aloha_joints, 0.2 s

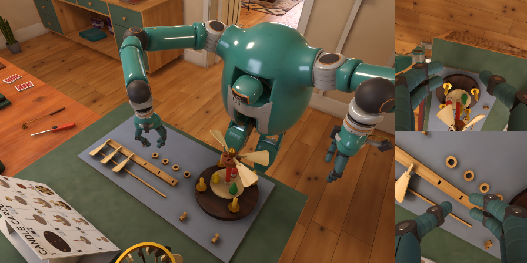R joints 97 59 -79 90 101 -86 -78, 502 -190 157, -8 3 -100, -64 77 7, 22, tips 0 -21 145, 12 18 146, -12 19 147. L joints 92 96 -57 110 -69 102 49, 392 365 306, 0 0 -100, 99 17 0, 50, tips 0 34 145, 12 -33 147, -12 -33 147. Torso joints 467. Base. Camera 946 321 850, -59 -41 -69, -58 81 0
[1.610, 1.675, -1.003, 1.916, -1.211, 1.781, 0.860, 0.39, 0.000, 0.034, 0.145, 0.012, -0.033, 0.147, -0.012, -0.033, 0.147, 1.694, 1.033, -1.385, 1.579, 1.771, -1.499, -1.369, 0.18, 0.000, -0.021, 0.145, 0.012, 0.018, 0.146, -0.012, 0.019, 0.147, 0.467, 0.000, 0.000, 0.000]

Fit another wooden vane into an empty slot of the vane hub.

[1.614, 1.678, -1.000, 1.917, -1.210, 1.784, 0.861, 0.40, 0.000, 0.034, 0.145, 0.012, -0.033, 0.147, -0.012, -0.033, 0.147, 1.656, 1.083, -1.431, 1.533, 1.750, -1.439, -1.279, 0.18, 0.000, -0.020, 0.145, 0.012, 0.019, 0.146, -0.012, 0.019, 0.147, 0.466, 0.000, 0.000, 0.000]
